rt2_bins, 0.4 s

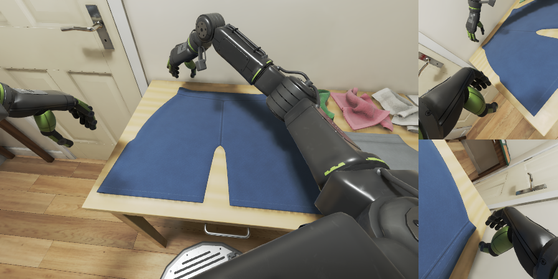R 706 -149 892, 39 -18 -91, 43 90 0, 45, tips 15 17 124, 21 77 125, 4 77 125, -12 78 122, -27 80 109. L 459 172 937, 0 0 -100, -70 72 0, 45, tips 15 -17 124, 21 -77 125, 4 -77 125, -12 -78 122, -27 -80 109. Base. Head -20 50. Camera 95 -26 1245, 60 -22 -77, -34 -94 0

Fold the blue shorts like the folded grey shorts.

0 128 130 123 128 128 128 134 128 128 128 128 128 128 128 128 128 128 128 128 128 128 128 113 125 119 127 128 79 133 128 128 128 128 128 128 128 128 128 128 128 128 128 128 128 128 128 128 128 128
